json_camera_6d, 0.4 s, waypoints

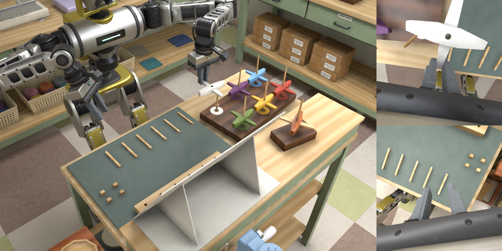R -274 -41 1143, 39 74 54, -23 65 -73, 29. L 54 -168 1338, -2 74 67, -79 40 -46, 11. Base. Camera 964, 0 -74 -67
{"right": {"position": [-0.274, -0.041, 1.143], "rotation": [0.894, -0.156, -0.421, -0.228, 0.649, -0.726], "gripper": 0.029}, "left": {"position": [0.054, -0.168, 1.338], "rotation": [0.610, 0.537, -0.583, -0.793, 0.398, -0.462], "gripper": 0.011}, "base": [0.000, 0.000, 0.000]}

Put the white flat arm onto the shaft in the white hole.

{"right": {"position": [-0.349, -0.041, 1.090], "rotation": [0.844, -0.031, -0.536, -0.410, 0.608, -0.680], "gripper": 0.029}, "left": {"position": [0.084, -0.192, 1.346], "rotation": [0.725, 0.468, -0.505, -0.689, 0.483, -0.540], "gripper": 0.000}, "base": [0.000, 0.000, 0.000]}
